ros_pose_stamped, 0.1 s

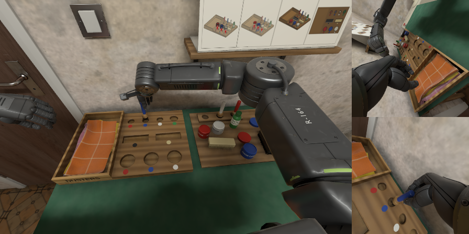R 585 28 915, 0 0 -100, 97 25 0, 7, tips 12 29 105, 18 52 106, 3 44 104, -10 43 102, -23 44 92. L 455 300 1001, 28 -2 -96, 9 100 1, 19, tips 16 -28 105, 18 -60 105, 3 -60 105, -10 -61 102, -23 -62 92. Base. Head -12 46. Camera 133 -14 1298, 68 -14 -72, -20 -98 0
right_pose: {position: {x: 0.5849, y: 0.0278, z: 0.9146}, orientation: {x: 0.612, y: 0.791, z: 0.001, w: 0.002}}
right_gripper: {position: 0.0067}
right_thumb: {thumb_x: 0.0119, thumb_y: 0.0287, thumb_z: 0.1051}
right_index: {index_x: 0.0176, index_y: 0.0518, index_z: 0.1057}
right_middle: {middle_x: 0.0032, middle_y: 0.0442, middle_z: 0.1043}
right_ring: {ring_x: -0.0104, ring_y: 0.0426, ring_z: 0.1025}
right_little: {little_x: -0.0235, little_y: 0.0442, little_z: 0.0920}
left_pose: {position: {x: 0.4553, y: 0.2997, z: 1.0015}, orientation: {x: 0.046, y: 0.989, z: -0.004, w: 0.141}}
left_gripper: {position: 0.0190}
left_thumb: {thumb_x: 0.0157, thumb_y: -0.0283, thumb_z: 0.1049}
left_index: {index_x: 0.0179, index_y: -0.0598, index_z: 0.1054}
left_middle: {middle_x: 0.0033, middle_y: -0.0599, middle_z: 0.1051}
left_ring: {ring_x: -0.0104, ring_y: -0.0606, ring_z: 0.1019}
left_little: {little_x: -0.0230, little_y: -0.0621, little_z: 0.0920}
base: {forward: 0.0000, left: 0.0000, turn_left: 0.000}
head: {pan: -0.202, tilt: 0.801}

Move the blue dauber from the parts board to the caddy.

right_pose: {position: {x: 0.5850, y: 0.0290, z: 0.9092}, orientation: {x: 0.612, y: 0.791, z: 0.000, w: 0.002}}
right_gripper: {position: 0.0000}
right_thumb: {thumb_x: 0.0139, thumb_y: 0.0368, thumb_z: 0.1029}
right_index: {index_x: 0.0174, index_y: 0.0445, index_z: 0.1038}
right_middle: {middle_x: 0.0032, middle_y: 0.0441, middle_z: 0.1040}
right_ring: {ring_x: -0.0104, ring_y: 0.0429, ring_z: 0.1024}
right_little: {little_x: -0.0232, little_y: 0.0445, little_z: 0.0920}
left_pose: {position: {x: 0.4553, y: 0.2996, z: 1.0015}, orientation: {x: 0.046, y: 0.989, z: -0.003, w: 0.141}}
left_gripper: {position: 0.0184}
left_thumb: {thumb_x: 0.0158, thumb_y: -0.0283, thumb_z: 0.1049}
left_index: {index_x: 0.0177, index_y: -0.0596, index_z: 0.1056}
left_middle: {middle_x: 0.0033, middle_y: -0.0597, middle_z: 0.1053}
left_little: {little_x: -0.0230, little_y: -0.0622, little_z: 0.0920}
base: {forward: -0.0001, left: 0.0000, turn_left: 0.000}
